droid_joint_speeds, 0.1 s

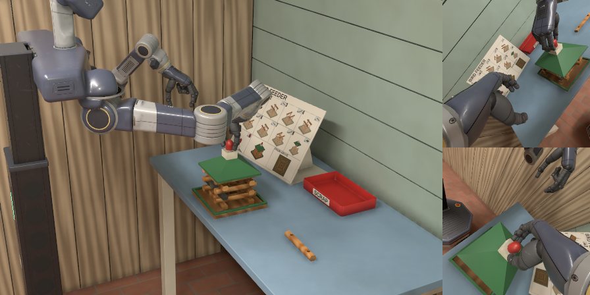R joints 27 86 -87 60 121 -81 -76, 535 -79 215, 0 -1 -100, -28 96 -1, 33, tips 15 23 124, 23 70 125, 6 71 125, -10 40 66, -21 39 60. L joints 46 64 -53 119 56 -102 29, 450 160 297, 0 0 -100, -94 34 0, 60, tips 15 -9 125, 24 -84 126, 6 -85 125, -10 -40 66, -21 -39 60. Torso joints 601. Base. Camera -256 -1772 1021, 38 84 -40, 91 -41 1

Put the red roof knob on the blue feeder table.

[0.57, 0.20, -0.37, 1.08, -0.57, 1.38, 2.17, 0.65, 0.000, 0.000, 0.000, 0.000, 0.000, 0.000, 0.000, 0.000, 0.000, 0.000, 0.000, 0.000, 0.000, 0.000, 0.000, 0.00, -0.02, -0.02, 0.00, -0.02, 0.01, -0.01, 0.37, 0.000, 0.000, 0.000, 0.000, 0.000, 0.000, 0.000, 0.000, 0.000, 0.000, 0.000, 0.000, 0.000, 0.000, 0.000, 0.005, 0.000, 0.000, 0.00]
